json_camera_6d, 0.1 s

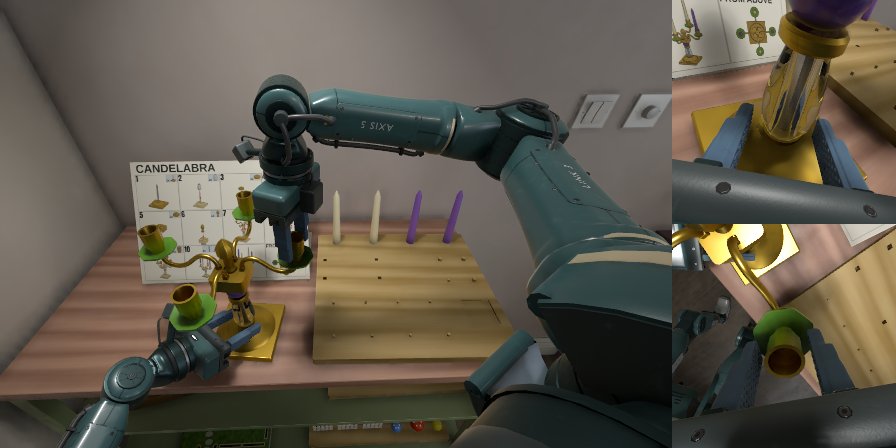R -67 30 471, -2 79 61, 36 -56 74, 43. L -187 197 604, 58 -19 79, 79 37 -48, 54. Base. Head -35 37. Camera 566, 0 -80 -61
{"right": {"position": [-0.067, 0.030, 0.471], "rotation": [-0.931, -0.239, 0.276, 0.364, -0.560, 0.744], "gripper": 0.043}, "left": {"position": [-0.187, 0.197, 0.604], "rotation": [0.202, -0.908, -0.368, 0.793, 0.372, -0.483], "gripper": 0.054}, "base": [0.000, 0.000, 0.000], "head": [-0.619, 0.651]}

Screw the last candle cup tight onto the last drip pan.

{"right": {"position": [-0.067, 0.031, 0.471], "rotation": [-0.989, 0.076, -0.130, -0.149, -0.609, 0.779], "gripper": 0.043}, "left": {"position": [-0.188, 0.202, 0.606], "rotation": [0.208, -0.912, -0.354, 0.792, 0.370, -0.486], "gripper": 0.054}, "base": [0.000, 0.000, 0.000], "head": [-0.619, 0.651]}
